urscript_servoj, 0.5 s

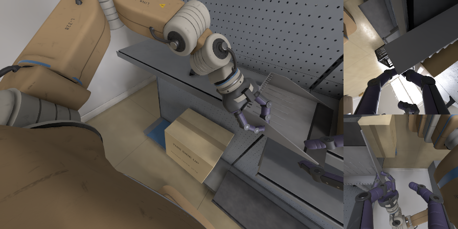R joints 119 49 -83 126 -50 28 15, 322 -79 1060, 4 71 -70, -100 5 0, 36, tips 0 -27 146, 0 26 146. L joints 121 31 -109 118 -26 3 -19, 403 -3 999, 22 -73 -65, 85 -18 50, 0, tips 0 7 145, 0 -9 146. Torso joints 407. Camera 90 51 1273, 49 43 -75, 66 -76 0
servoj([2.0772, 0.8499, -1.4559, 2.2067, -0.8684, 0.4824, 0.2564]) # right
rq_move(182) # right
set_thumb([0.000, -0.027, 0.146]) # right
set_index([0.000, 0.026, 0.146]) # right
servoj([2.1158, 0.5406, -1.9104, 2.0576, -0.4624, 0.0566, -0.3230]) # left
rq_move(255) # left
set_thumb([0.000, 0.007, 0.145]) # left
set_index([0.000, -0.009, 0.146]) # left
set_torso([0.407])

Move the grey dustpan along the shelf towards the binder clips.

servoj([2.0792, 0.8490, -1.4532, 2.2092, -0.8685, 0.4828, 0.2622]) # right
set_index([0.000, 0.027, 0.147]) # right
servoj([2.1168, 0.5438, -1.9113, 2.0578, -0.4623, 0.0539, -0.3305]) # left
set_thumb([0.000, -0.017, 0.131]) # left
set_index([0.000, 0.027, 0.122]) # left
